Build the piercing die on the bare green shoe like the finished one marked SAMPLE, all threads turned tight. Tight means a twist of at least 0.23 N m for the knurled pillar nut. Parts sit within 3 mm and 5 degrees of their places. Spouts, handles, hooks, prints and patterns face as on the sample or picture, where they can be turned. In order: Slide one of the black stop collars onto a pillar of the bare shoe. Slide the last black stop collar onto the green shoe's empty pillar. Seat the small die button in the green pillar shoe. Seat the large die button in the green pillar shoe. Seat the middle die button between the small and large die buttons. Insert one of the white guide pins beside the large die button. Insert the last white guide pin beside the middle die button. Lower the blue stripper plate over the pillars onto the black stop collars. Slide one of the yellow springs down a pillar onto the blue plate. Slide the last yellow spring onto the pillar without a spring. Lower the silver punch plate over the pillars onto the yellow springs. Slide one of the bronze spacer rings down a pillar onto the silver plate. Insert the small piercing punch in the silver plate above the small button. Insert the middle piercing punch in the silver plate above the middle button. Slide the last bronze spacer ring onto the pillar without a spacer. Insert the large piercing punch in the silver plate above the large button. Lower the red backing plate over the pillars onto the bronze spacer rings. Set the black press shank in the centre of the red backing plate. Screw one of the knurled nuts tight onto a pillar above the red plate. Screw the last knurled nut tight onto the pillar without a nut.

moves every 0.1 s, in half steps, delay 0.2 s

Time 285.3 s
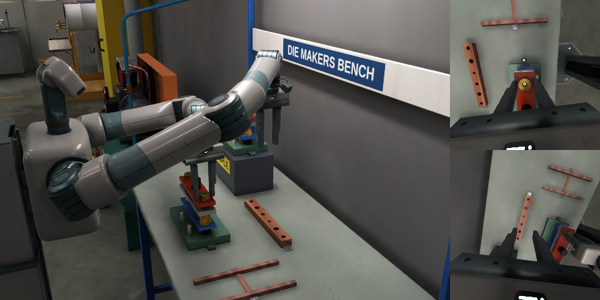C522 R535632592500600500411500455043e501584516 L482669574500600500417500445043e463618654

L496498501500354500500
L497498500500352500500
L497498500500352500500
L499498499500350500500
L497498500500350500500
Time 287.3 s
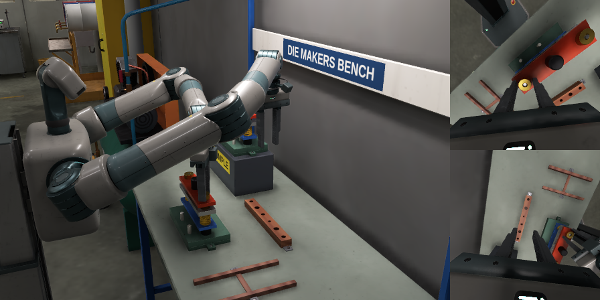C522 R535632592500600500411500455043e501584516 L482669574500600500498500600043e456592654

L497498500500350500500
L497498500500350500500
L497498500500350500500
L497498500500358500500
L497498500500398500500
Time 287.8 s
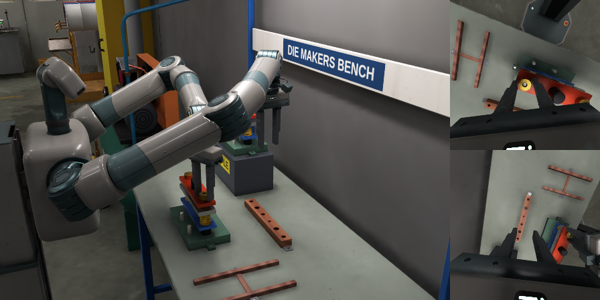C522 R535632592500600500411500455043e501584516 L482669574500600500413500549043e452581651

L499496501500442500500
L499498501
L499498501500492500460
L497498500500498500460
L497498500500500500467
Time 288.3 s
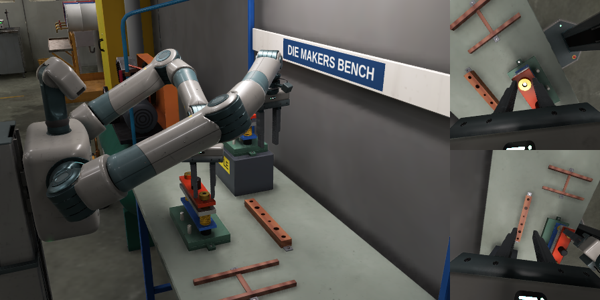C522 R535632592500600500411500455043e501584516 L482669574500600500400500505033e450577649

hold
L497498500500508500500
L497498500500546500500
L497498500500592500500
L497498500500626500500
L496498501500642500500
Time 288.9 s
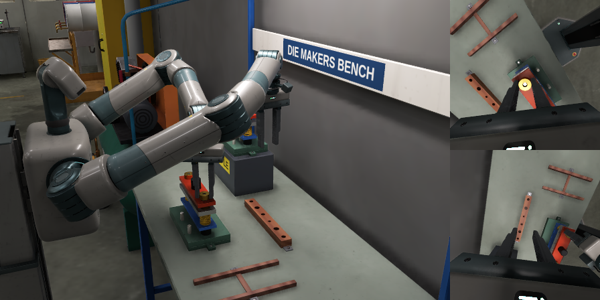C522 R535632592500600500411500455043e501584516 L482669574500600500403500525034e451579650

L496498501500648500500
L496498501500650500500
L497498500500650500500e516548515
L497498500500650500500
L497498500500648500500
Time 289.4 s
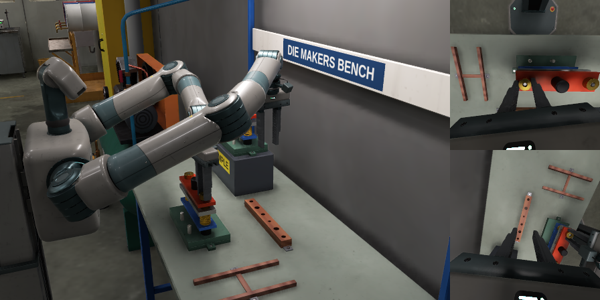C522 R535632592500600500411500455043e500584516 L482669574500600500461500592034e455587653

L497498500500648500500
L496498501500650500500
L496498501500650500500
L496496501500650500500
L496496501500650500500e510538505
